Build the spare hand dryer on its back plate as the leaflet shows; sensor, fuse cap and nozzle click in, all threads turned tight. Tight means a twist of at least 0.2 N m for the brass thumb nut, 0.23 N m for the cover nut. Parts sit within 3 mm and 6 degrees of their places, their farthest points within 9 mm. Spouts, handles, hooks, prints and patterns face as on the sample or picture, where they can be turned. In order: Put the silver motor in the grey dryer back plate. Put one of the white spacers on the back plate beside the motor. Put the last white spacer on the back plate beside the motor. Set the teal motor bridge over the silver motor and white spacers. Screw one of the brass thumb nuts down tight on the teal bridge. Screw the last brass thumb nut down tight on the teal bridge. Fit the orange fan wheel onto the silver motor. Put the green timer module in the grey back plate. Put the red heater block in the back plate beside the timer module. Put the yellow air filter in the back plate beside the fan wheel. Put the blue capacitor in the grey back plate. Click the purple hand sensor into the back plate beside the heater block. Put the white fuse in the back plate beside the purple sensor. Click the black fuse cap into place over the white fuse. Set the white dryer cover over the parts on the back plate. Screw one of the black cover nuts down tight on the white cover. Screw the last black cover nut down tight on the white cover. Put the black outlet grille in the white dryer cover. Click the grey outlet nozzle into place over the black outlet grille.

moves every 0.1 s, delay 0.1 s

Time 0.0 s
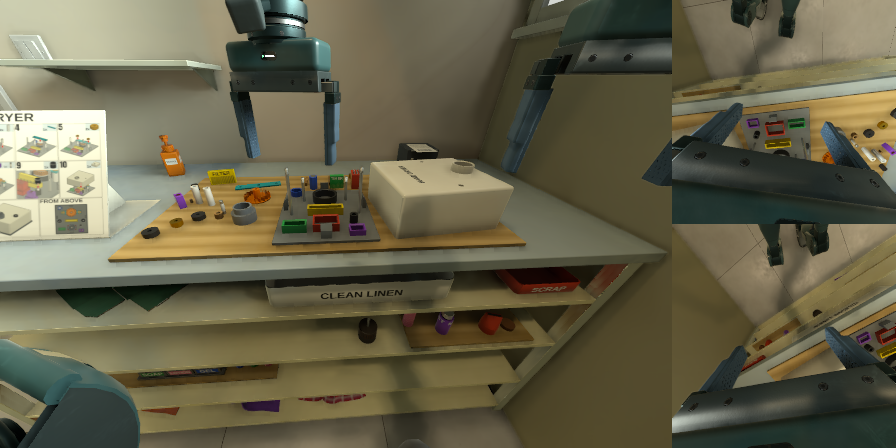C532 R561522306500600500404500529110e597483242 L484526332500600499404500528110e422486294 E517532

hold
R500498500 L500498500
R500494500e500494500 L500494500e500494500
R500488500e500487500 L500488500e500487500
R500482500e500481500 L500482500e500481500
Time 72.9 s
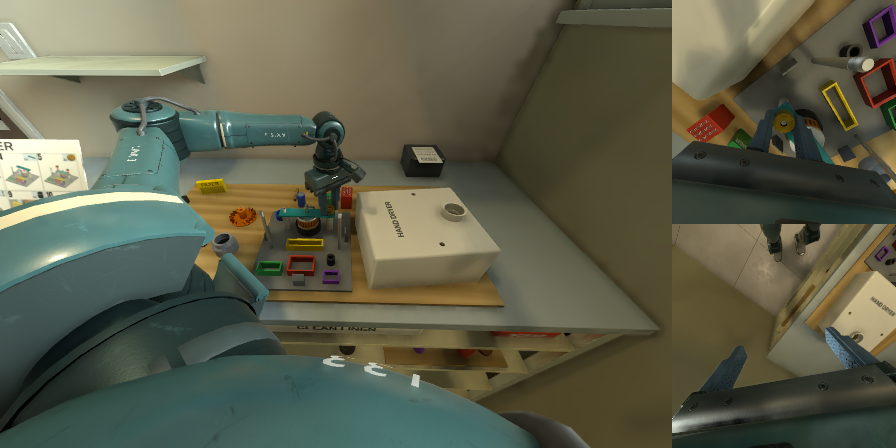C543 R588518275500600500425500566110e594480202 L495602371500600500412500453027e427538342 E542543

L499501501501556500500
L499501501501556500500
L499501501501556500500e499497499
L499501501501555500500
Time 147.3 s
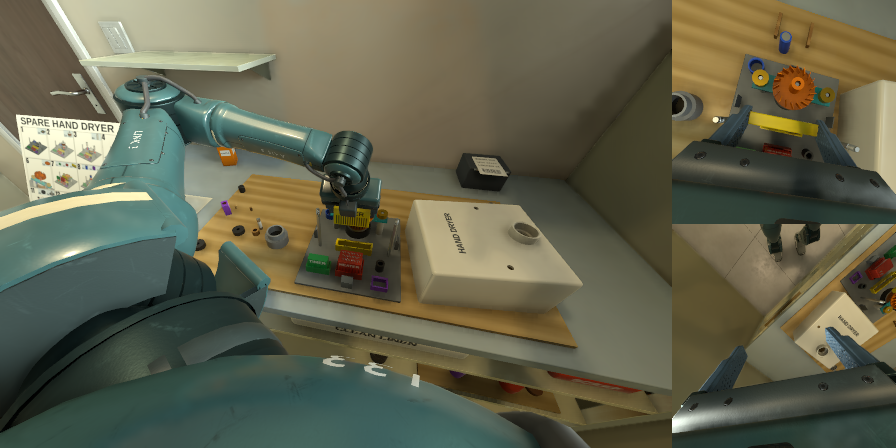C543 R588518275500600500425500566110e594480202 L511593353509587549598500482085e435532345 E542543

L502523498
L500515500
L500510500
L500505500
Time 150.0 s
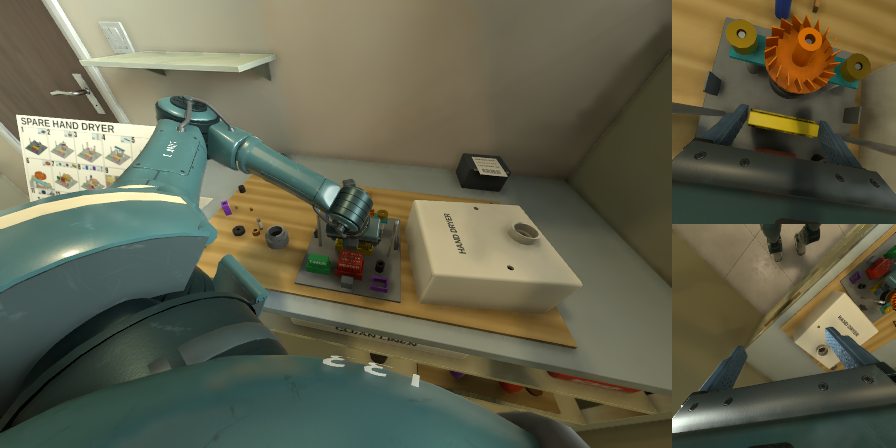C543 R588518275500600500425500566110e594480202 L512609352510587548598500481095e438537346 E542543

L500465506496502501500e489485494
L500459513492503502460e484484493
L500464525490503503460e487488494
L500474537489503503460e492491496
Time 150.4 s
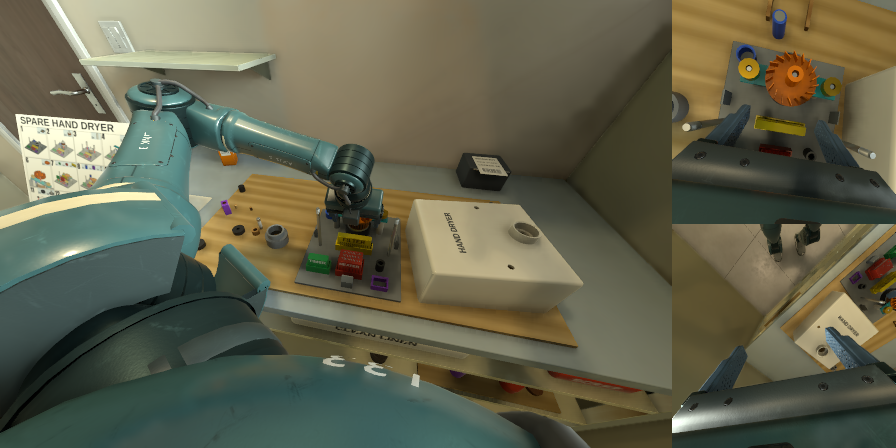C543 R588518275500600500425500566110e594480202 L512593358509592539597500477081e433531344 E542543

L500487545489504503463
L500496548489504503500
L501504548489504503500
L501508548489504503500
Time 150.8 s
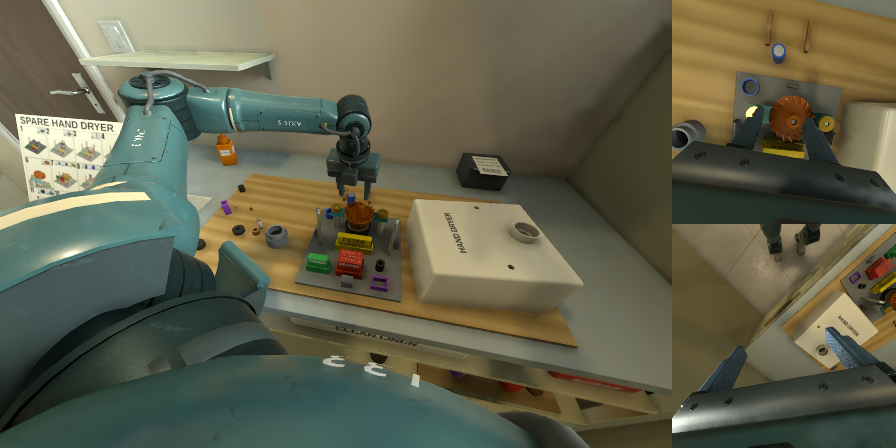C543 R588517275500600500425500566110e594480202 L511590374507597525596500473050e434530344 E542543

L500512547490504504500
L500517545490504504500
L500523538491504504500
L500525529492503504500
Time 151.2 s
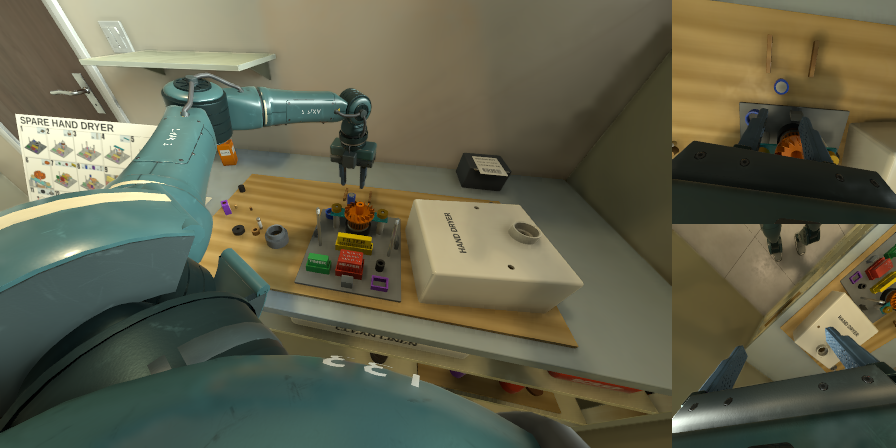C543 R588517275500600500425500566110e594480202 L512597395503600507594499466044e449533349 E542543

L500523518494502503500
L500519509496502502500
L499514503498501501500
L499510501
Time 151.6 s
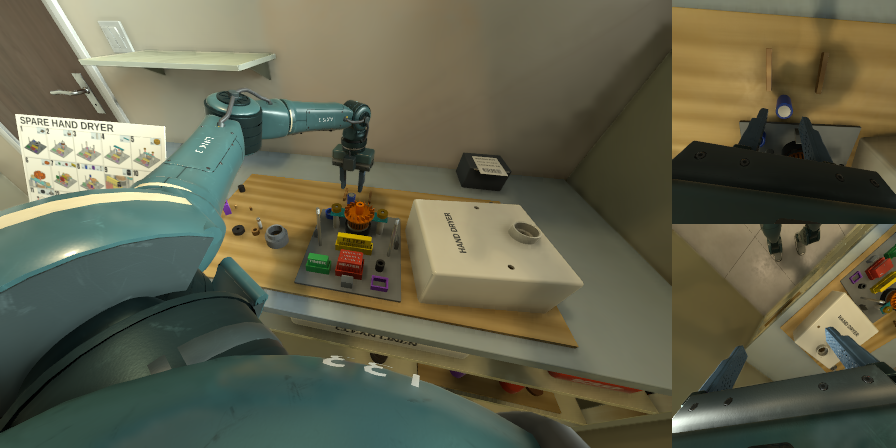C543 R588517275500600500425500566110e594480202 L512605400500600499593499464044e458537350 E542543

hold
hold
hold
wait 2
L500507499
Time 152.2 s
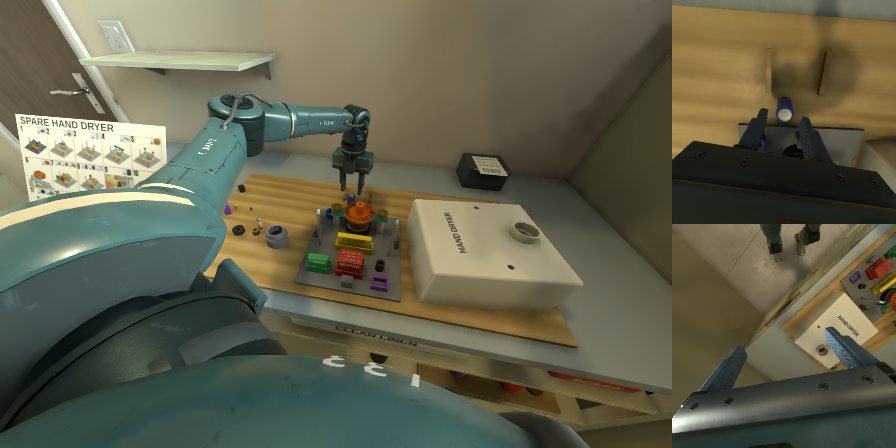C543 R588517275500600500425500566110e594480202 L512606401500600500593500464044e458538350 E542543

L501514499
L501517499
L501515500
L500512500
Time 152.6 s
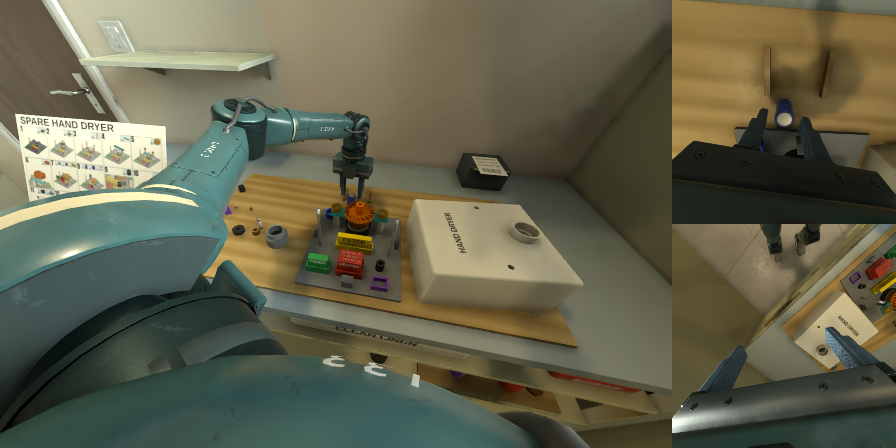C543 R588517275500600500425500566110e594480202 L512611400500600500593500464044e459540350 E542543

L500509500500500500473
L500505500
L500503500
hold
